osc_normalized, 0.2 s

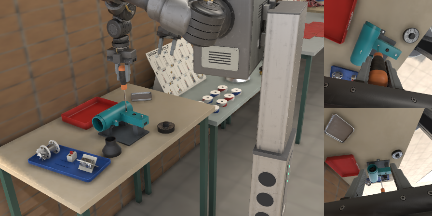R 470 -312 259, 0 53 -85, -100 0 0, 54. L 499 24 249, 1 0 -100, -100 -7 -1, 29. Base. Camera -284 1199 791, 42 -80 -44, -90 -44 -4

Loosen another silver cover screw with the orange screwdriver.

[0.000, 0.000, 0.000, 0.000, 0.000, 0.000, 0.02, 0.004, 0.003, 0.000, 0.000, -0.007, 0.711, 1.00, 0.000, 0.000, 0.000]
